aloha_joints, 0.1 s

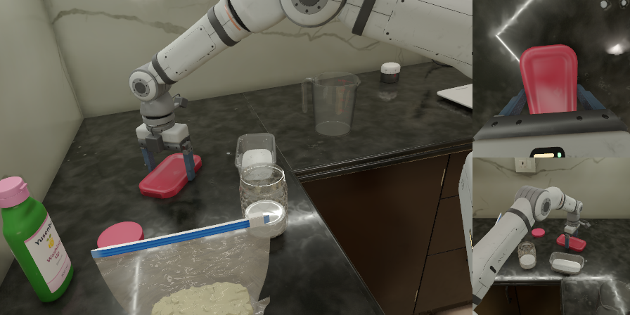R joints -3 63 57 0 60 -89, 774 40 855, 0 0 -100, -100 -4 0, 97. Torso joints 513. Camera 295 608 1286, 40 -77 -50, -91 -41 -10
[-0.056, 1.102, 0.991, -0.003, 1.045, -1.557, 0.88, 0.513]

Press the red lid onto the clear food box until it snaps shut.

[-0.056, 1.096, 0.994, -0.003, 1.048, -1.558, 0.79, 0.513]
